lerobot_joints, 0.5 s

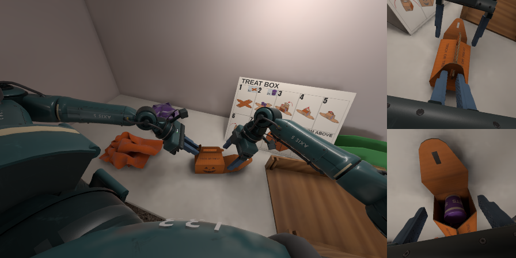R joints 72 0 -80 63 -88 79 -64, 458 118 63, -23 35 -91, -84 -55 0, 92. L joints 90 87 -112 129 -87 30 -24, 385 228 105, 39 -59 -70, -84 -55 0, 16. Torso joints 336. Base. Camera 99 46 511, 62 41 -67, 55 -84 0
{"right_j1.pos": 72.1, "right_j2.pos": 0.1, "right_j3.pos": -80.4, "right_j4.pos": 63.2, "right_j5.pos": -88.3, "right_j6.pos": 78.7, "right_j7.pos": -63.8, "right_grip.pos": 83, "left_j1.pos": 89.6, "left_j2.pos": 86.8, "left_j3.pos": -111.7, "left_j4.pos": 129.1, "left_j5.pos": -86.9, "left_j6.pos": 29.6, "left_j7.pos": -24.0, "left_grip.pos": 15, "t1.pos": 336.0, "forward.pos": 0.0, "left.pos": 0.0, "turn_left.pos": 0.0}

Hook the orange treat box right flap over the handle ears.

{"right_j1.pos": 73.3, "right_j2.pos": 1.0, "right_j3.pos": -79.8, "right_j4.pos": 61.8, "right_j5.pos": -86.9, "right_j6.pos": 81.1, "right_j7.pos": -66.0, "right_grip.pos": 47, "left_j1.pos": 89.6, "left_j2.pos": 86.7, "left_j3.pos": -111.8, "left_j4.pos": 129.0, "left_j5.pos": -86.9, "left_j6.pos": 29.6, "left_j7.pos": -24.0, "left_grip.pos": 15, "t1.pos": 336.1, "forward.pos": -0.1, "left.pos": -0.1, "turn_left.pos": 0.0}
